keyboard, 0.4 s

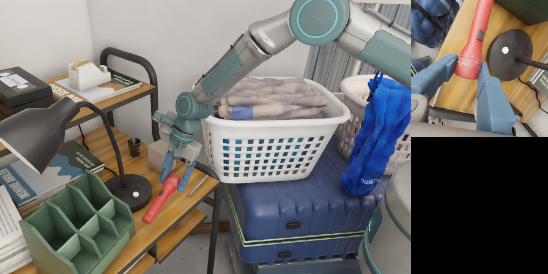R -85 612 729, -30 95 -11, -90 -25 36, 43. Camera 685, 3 53 85, 100 -6 0

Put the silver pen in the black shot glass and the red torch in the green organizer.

> a7 r33 s8 i11 q12 j5 x10
